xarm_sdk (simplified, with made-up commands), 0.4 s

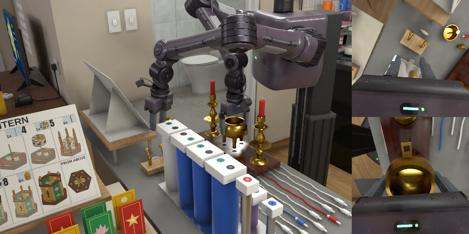R 244 13 120, 0 0 -100, 93 36 0, 108. L 567 87 211, 12 -12 -98, -71 -71 0, 44. Base. Camera 665 1242 733, -13 -91 -39, -98 17 -5
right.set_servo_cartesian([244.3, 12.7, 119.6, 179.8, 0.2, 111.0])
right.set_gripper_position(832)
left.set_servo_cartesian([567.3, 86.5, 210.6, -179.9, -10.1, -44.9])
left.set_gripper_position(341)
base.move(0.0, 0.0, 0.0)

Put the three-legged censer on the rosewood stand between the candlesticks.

right.set_servo_cartesian([243.0, 11.8, 112.0, 179.8, 0.9, 111.5])
right.set_gripper_position(755)
left.set_servo_cartesian([567.2, 86.4, 210.6, -179.9, -10.0, -45.0])
base.move(0.0, -0.1, 0.0)
